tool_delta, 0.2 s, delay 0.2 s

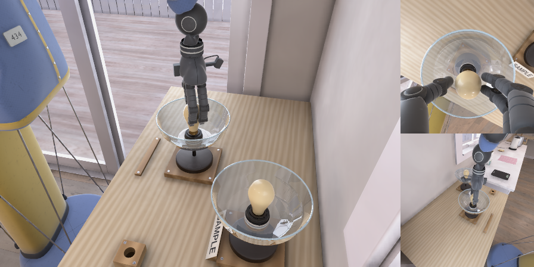R -27 498 724, -1 100 0, 25 0 -97, 59, tips 0 -42 177, 15 40 178, -15 40 178. Base. Camera 713, -1 63 78, 100 1 0

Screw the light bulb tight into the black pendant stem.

R498501499500500431495t500505500i500496501m500495500 B500500500
